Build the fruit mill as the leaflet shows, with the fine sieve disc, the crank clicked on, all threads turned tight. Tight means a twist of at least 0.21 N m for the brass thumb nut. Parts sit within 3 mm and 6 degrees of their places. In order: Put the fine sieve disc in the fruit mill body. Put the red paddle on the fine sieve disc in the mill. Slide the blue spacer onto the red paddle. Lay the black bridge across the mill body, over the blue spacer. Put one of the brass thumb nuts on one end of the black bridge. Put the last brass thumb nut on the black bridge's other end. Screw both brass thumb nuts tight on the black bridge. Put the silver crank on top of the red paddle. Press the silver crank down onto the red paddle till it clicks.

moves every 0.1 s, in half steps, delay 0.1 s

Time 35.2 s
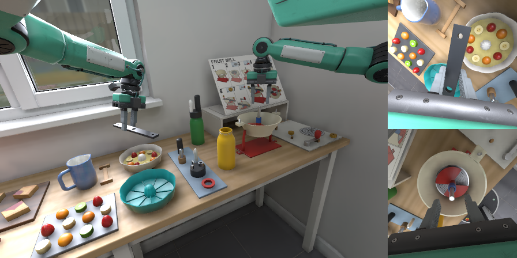C523 R570554445499600500594501466047e648519398 L441560408484595474550531581026e415479340

R577486531 L609462505500470500500
R594492538 L613474508500472498500
R603498542e568470496 L616486510498472498500
R602506540e565470493 L614494512500472500500
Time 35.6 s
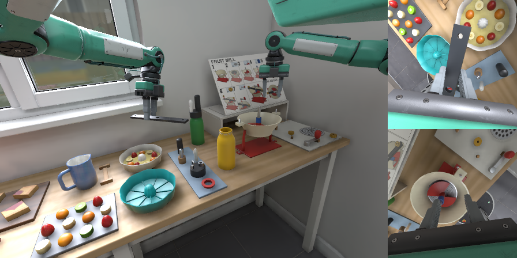C523 R586553452499600500594501466047e660514397 L462555410489595471535531589026e421482348

R598524539 L614498514500472500500
R589542535 L612498512500472498500
R574564528 L612498512500472498500
R557582522 L612498514500472500500
